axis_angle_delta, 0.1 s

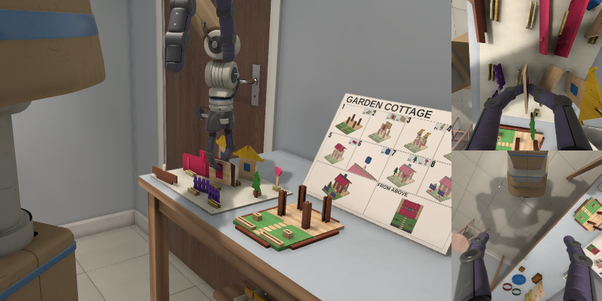R 347 11 385, 0 0 -100, 0 100 0, 126, tips 0 -74 146, 0 74 147. L 151 590 60, 0 0 -100, 36 93 0, 0, tips 0 7 145, 0 -8 146. Base. Camera 536 -445 417, -32 91 -28, 94 34 3

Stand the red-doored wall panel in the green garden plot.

right position: 0.0 0.0 0.0
left position: 2.4 -1.5 1.8; rotation: -0.04 0.04 -1.00 1.5; thumb: 0.0 -2.4 -1.6; index: 0.0 3.7 -2.6
base: 0.0 0.0 0.0
